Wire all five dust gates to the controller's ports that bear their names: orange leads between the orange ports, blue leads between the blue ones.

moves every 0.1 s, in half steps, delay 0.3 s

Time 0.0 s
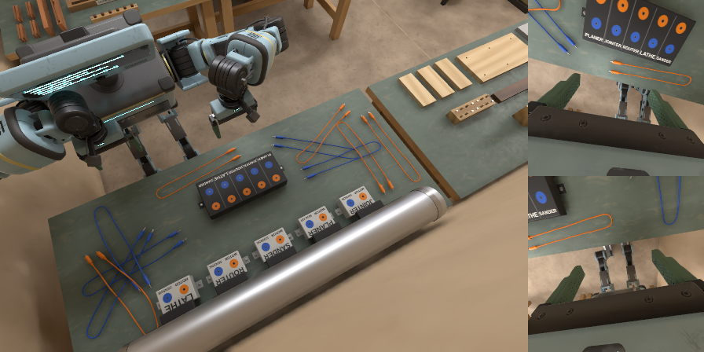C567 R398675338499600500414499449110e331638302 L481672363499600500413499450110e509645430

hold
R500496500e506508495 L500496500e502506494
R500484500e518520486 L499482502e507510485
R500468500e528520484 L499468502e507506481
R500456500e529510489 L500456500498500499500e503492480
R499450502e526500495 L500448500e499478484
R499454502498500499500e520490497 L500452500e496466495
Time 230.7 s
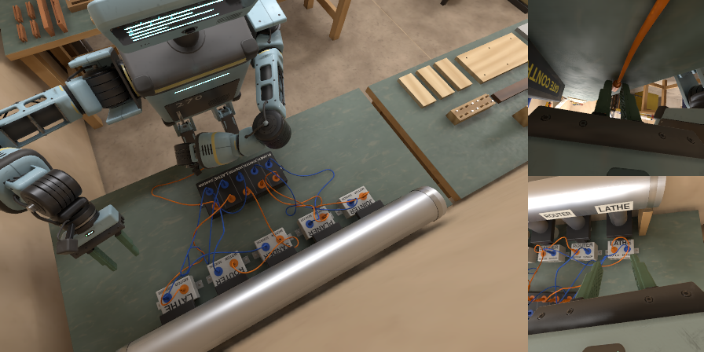C567 R421665265537579451420500440046e332636324 L469731377557568546438499578012e509664356

hold
L505494494496500499500
L504478488492500501500
L502448481486498505500
L499424472480496507500e519420495
R500500500 L496406456473494509500e521390499
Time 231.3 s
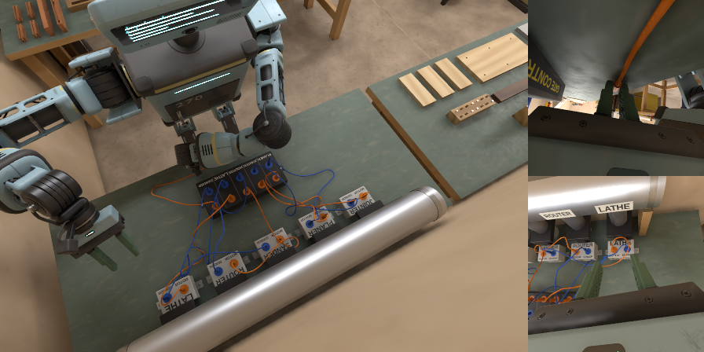C567 R422665265537579451420500440046e332636324 L470731376557568545438500578011e510664356

L493396444467492513500e525390507
L494392432463490515500e527378518
L493396424459490517500e526384525
L492398415459490517500e531410529
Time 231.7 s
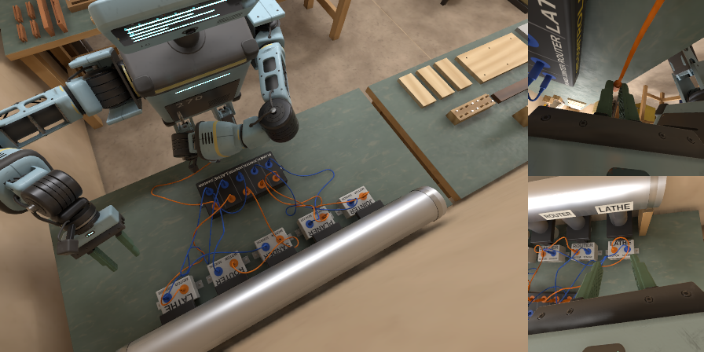C567 R422665265537579451420500440046e332636324 L470716370553577535436509576011e514648356

L497406412460488519500e534434528
L511424410461488521500e546456528
L530438409461488521500e558462532
L557466410461488521500
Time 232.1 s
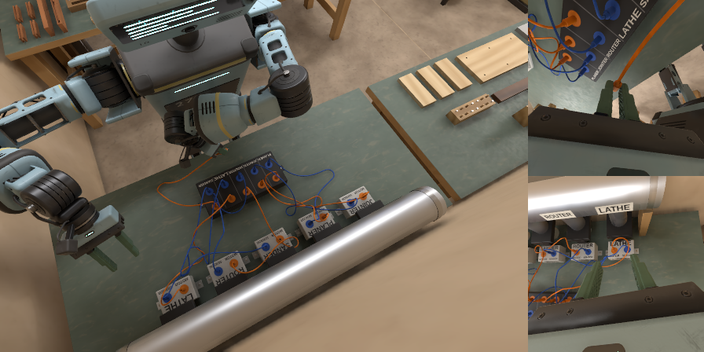C567 R422665265537578450420500440046e332635324 L468693354540590514428522566011e520625360

L575484409460488522500
L588500412462488526500e603538537
L594508411462488526500e604550542
L594518414465488526500e595548548
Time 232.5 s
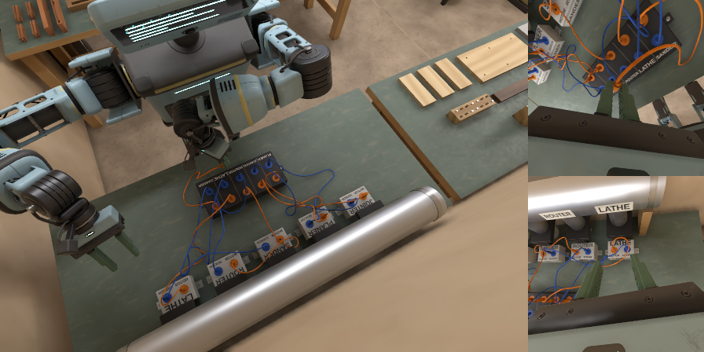C567 R422665265537578451420501440046e332636324 L475679334526596490419527551011e533617367

L592524414465488526500
L589534414465488529500
L585546416467490530500
L571548418468490528500e546568535
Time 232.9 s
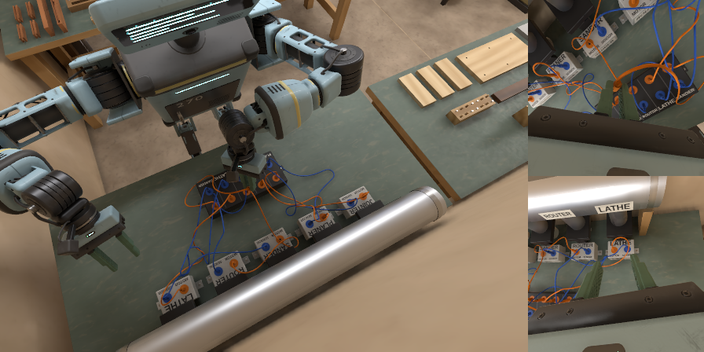C567 R422665265537579451420500440046e332636324 L494681315509593465409522536011e554626377

L553554425472492526500
L529564439479494521500
L513572454483496515500
L500572474490498510500
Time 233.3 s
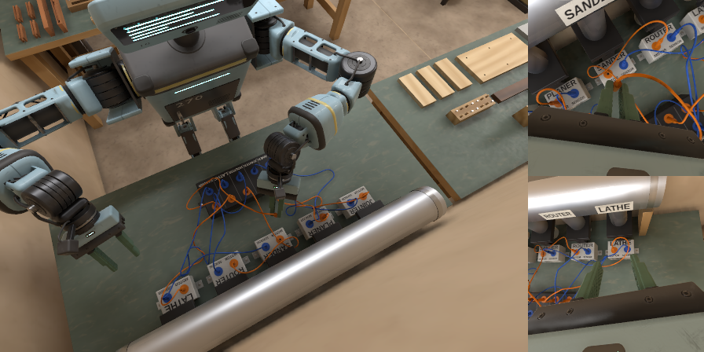C567 R422665265537579451420500440046e332636324 L513689296494582443403510524011e567641386

L495568491e494538495
L497550498
L497532500
L499516502
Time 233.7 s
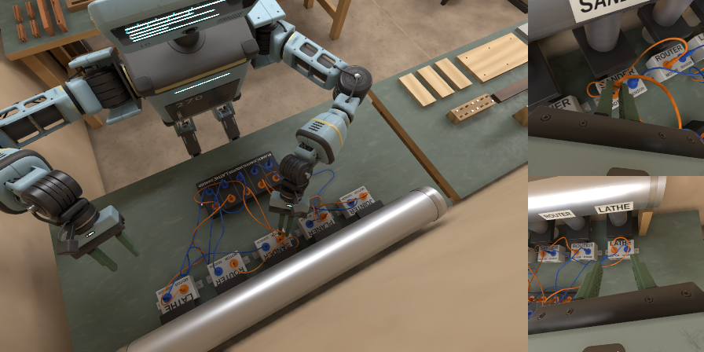C567 R422665265537579451420500440046e332636324 L517704286487573433402501520011e568654386

hold
hold
hold
hold
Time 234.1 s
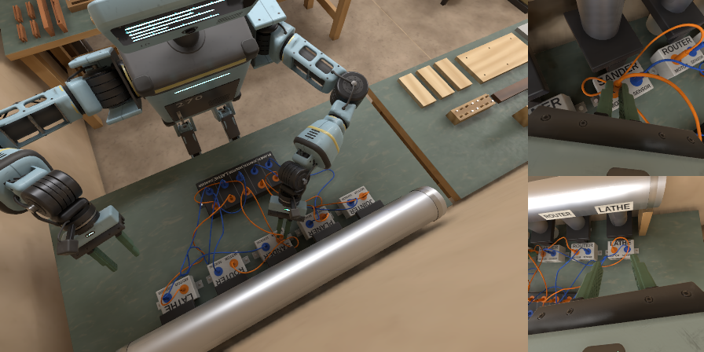C567 R422665265537579451420500440046e332636324 L517711286487573433402500519011e568658386

L499508502
L498514503
L497516500502498501500
L495514494
L493510487
L491504483
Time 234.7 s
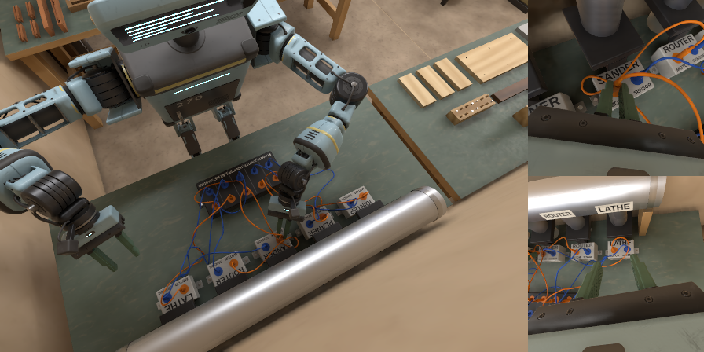C567 R422665265537579451420500440046e332636324 L517713286487573433402500519011e568659386

L493500482
L494498488
L500498500
L506498512
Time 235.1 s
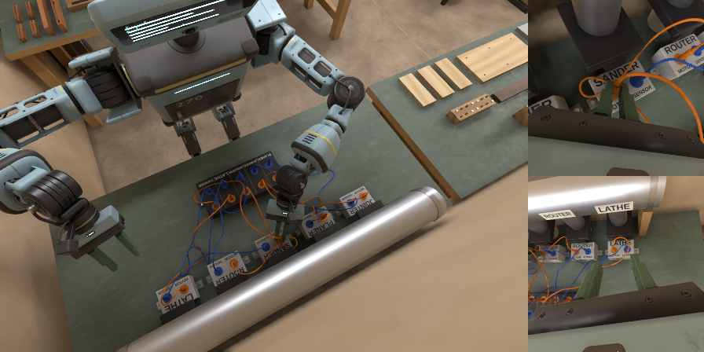C567 R422665265537579451420500440046e332636324 L516715284487573433402500519011e565660384

L509498517
L509498517
L504498511
L502500504
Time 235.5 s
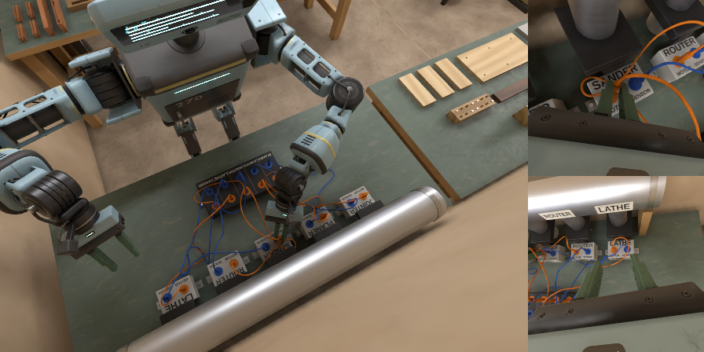C567 R422665265537579451420500440046e332636324 L515715283487573433402500519011e565660383

hold
hold
hold
hold
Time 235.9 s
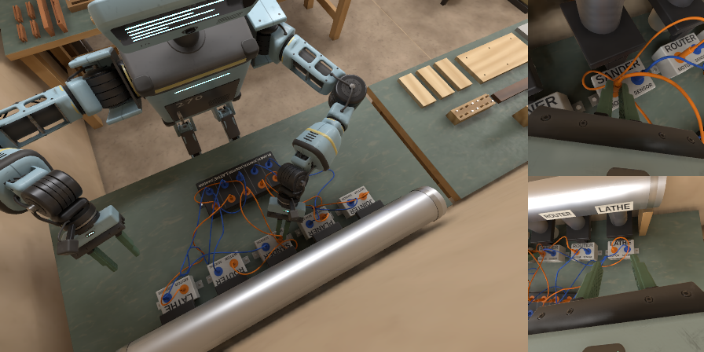C567 R422665265537579451420500440046e332636324 L517714286487573433402500519011e567660385

L500504500501502498500
L500506500
L500510500
L500512500
L500512500
L502512501
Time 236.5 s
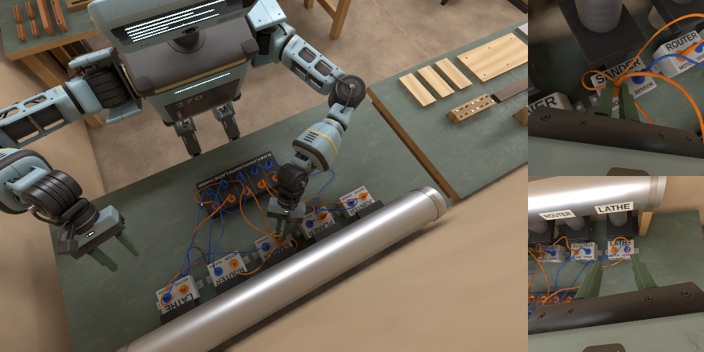C567 R422665265537579451420500440046e332636324 L517715286487574434402500519011e567660385

L502512501
hold
hold
L500518500e498500496
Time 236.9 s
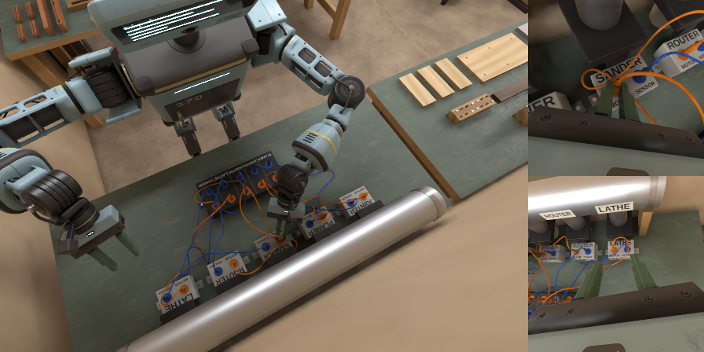C567 R422665265537579451420500440046e332636324 L517717286487573433402500519011e567662385

L500526500
L500528500
L500528500
L500524500
L500520500
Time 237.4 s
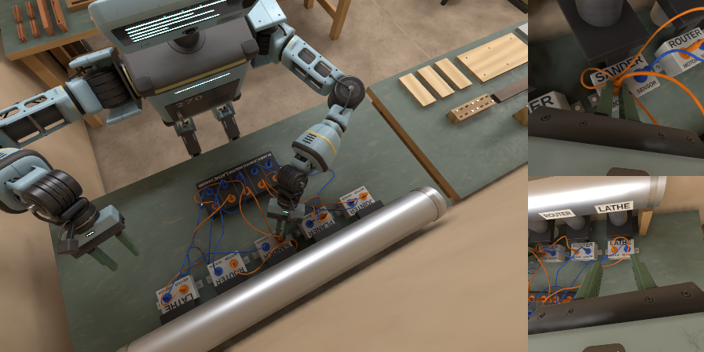C567 R422665265537579451420500440046e332636324 L517718286487573432402501519011e567662385

L500510500
L500500500
L500498500
hold
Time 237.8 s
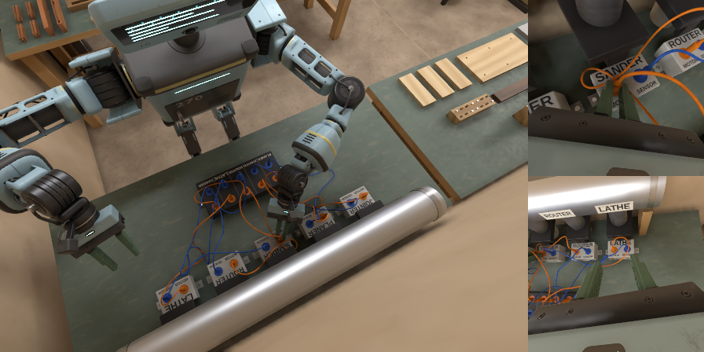C567 R422665265537579451420500440046e332636324 L517718286487572432402500519011e567662385

hold
hold
L500500500500500500515
L500500500500500500516
hold
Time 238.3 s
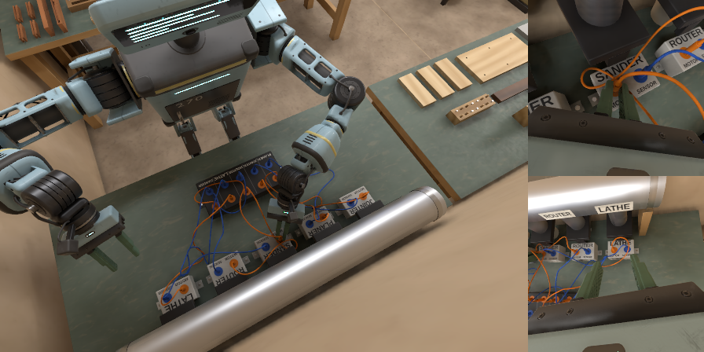C567 R422665265537579451420500440046e332636324 L517718286487574434402500519011e567662385

hold
hold
L500500500
L501492506
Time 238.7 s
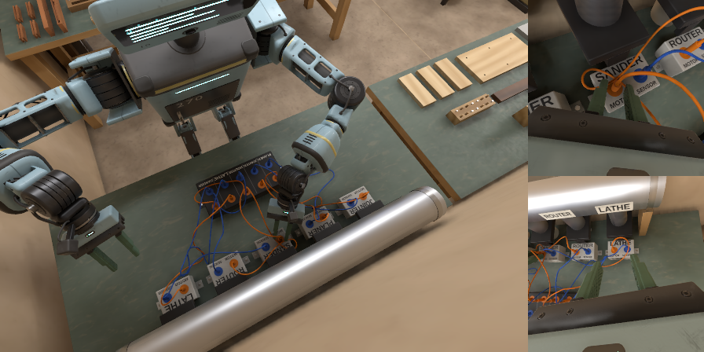C567 R422665265537579451420500440046e332636324 L517718286487574434402500519027e567662385

L502482514
L504460524
L506438528500500500503e521462521
L514418528e523450526
L522410530500498500506e526448532
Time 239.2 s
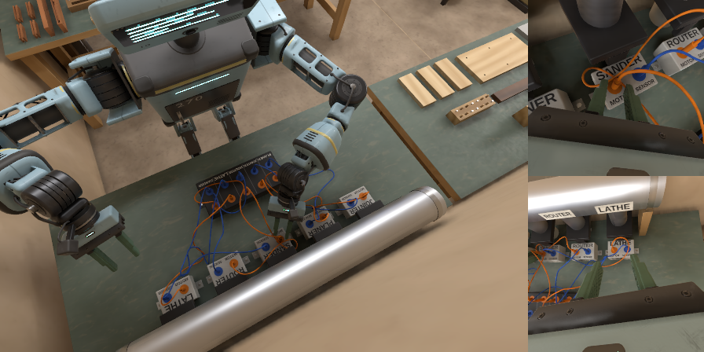C567 R422665265537579451420500440046e332636324 L517715288487574434402500519027e568661386

L541422545e534456551
L562440560502498501506e544466577
L580460577
L588474586503498500505
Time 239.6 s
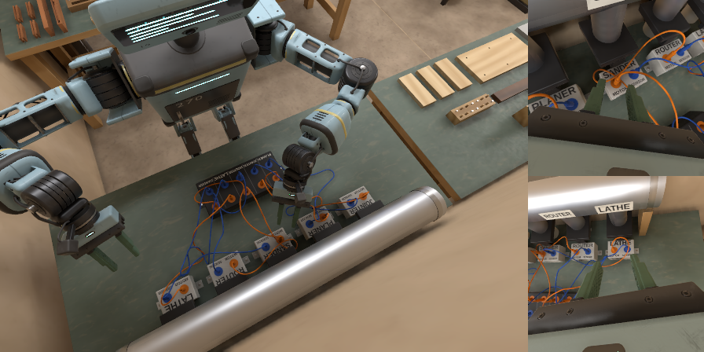C567 R422665265537579451420501440046e332636324 L521697295488573433402501519034e573651392

L591484588
L591488588503498500500
L591492588504498501500e520498619
L593494589e510498619
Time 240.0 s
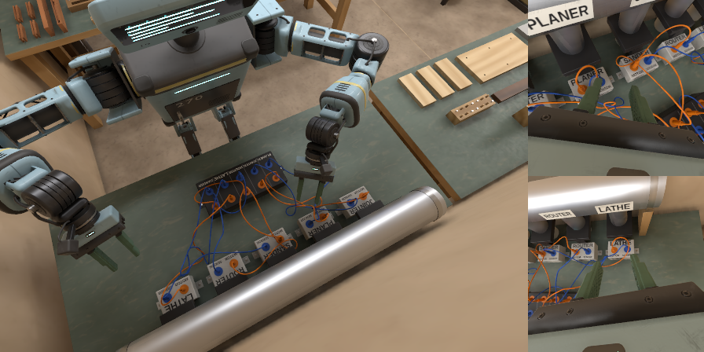C567 R422665265537579451420500440046e332636324 L538689312489574434402501517045e582646412

L593498589503498500500
L590500590503498500500
L588502586503498500500
L581502578503498500500
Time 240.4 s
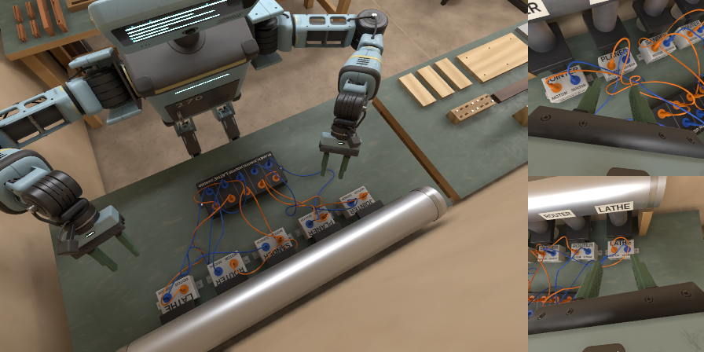C567 R422665265537579451420501440046e332636324 L558687331489575435401500516045e587646438

L560504559
L539502538
L519500517500498500500
hold
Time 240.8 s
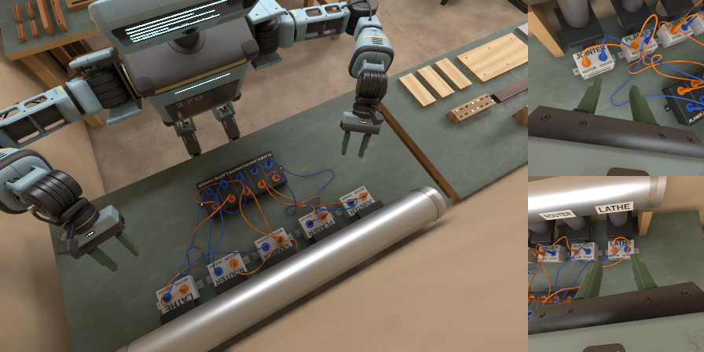C567 R422665265537579451420500440046e332636324 L576687349490576436401500515045e584649460

hold
hold
hold
hold
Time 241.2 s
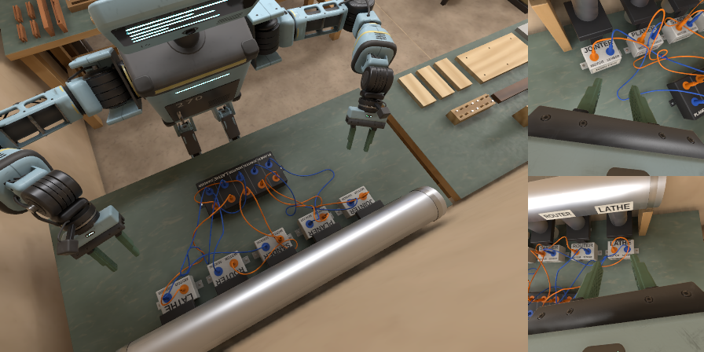C567 R422665265537579451420500440046e332636324 L580687353491576436401500514045e582650465

hold
hold
hold
hold
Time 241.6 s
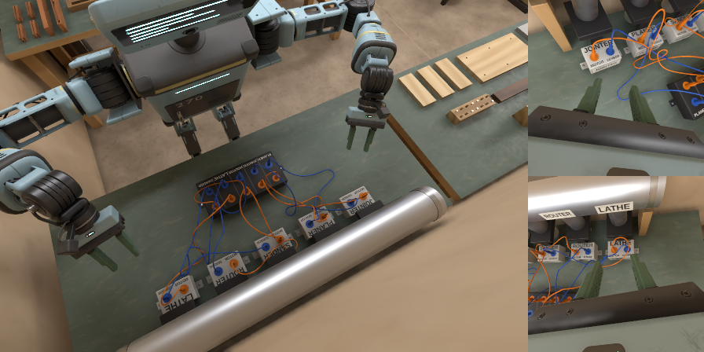C567 R422665265537579451420500440046e332636324 L580687353491576436401500514045e582650465

hold
hold
hold
hold
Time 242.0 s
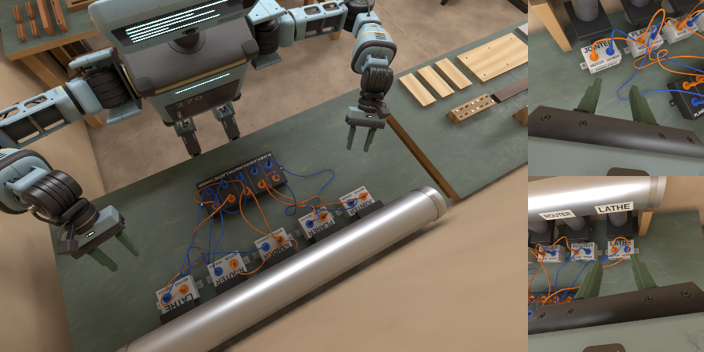C567 R422665265537579451420500440046e332636324 L580687353491576436401500514045e582650465

done
